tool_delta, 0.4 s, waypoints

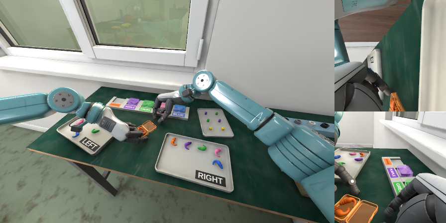R -38 339 330, -41 82 -41, -71 0 71, 5, tips 15 33 124, 15 62 125, 7 43 74. L -104 345 265, 50 72 48, -70 1 72, 39, tips 15 -9 124, 15 -84 126, 6 -43 74. Base. Camera 357, 0 68 74, 100 0 0

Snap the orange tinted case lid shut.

R500500500500500501499t500500500i501499500m500500500 L500500500500500501491t501493500i500504500m500500500 B500500500
